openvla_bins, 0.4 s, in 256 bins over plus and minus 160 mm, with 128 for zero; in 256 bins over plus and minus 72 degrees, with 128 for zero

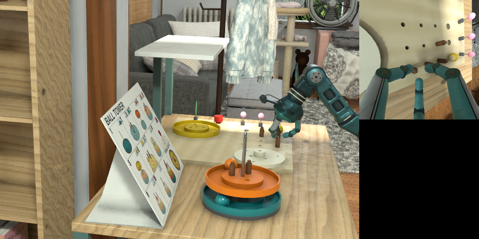R 344 43 1803, -15 68 72, 75 -40 53, 29, tips 0 -22 152, 20 11 152, -20 11 152. Base. Camera 585, 3 -96 -27

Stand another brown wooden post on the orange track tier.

128 140 131 128 128 128 50 128 128 128 128 128 128 128 128 128 128 128 128
